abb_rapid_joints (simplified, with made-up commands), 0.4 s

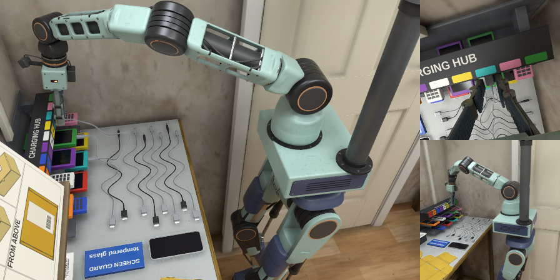R joints 1 61 -43 59 44 67 -42, 676 -221 190, 14 1 -99, 4 -100 0, 25. Torso joints 434. Base. Camera 415 746 929, -15 -73 -67, -98 17 3
MoveAbsJ [0.8,60.5,-42.8,58.9,43.9,67.1,-42.5], v10, fine, tool0;
g_MoveTo 25.0;
Set_torso [434.1];
Set_base [0.0,0.0,0.0];

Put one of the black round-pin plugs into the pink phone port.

MoveAbsJ [0.3,58.9,-43.3,60.1,43.3,67.5,-41.7], v40, fine, tool0;
g_MoveTo 24.9;
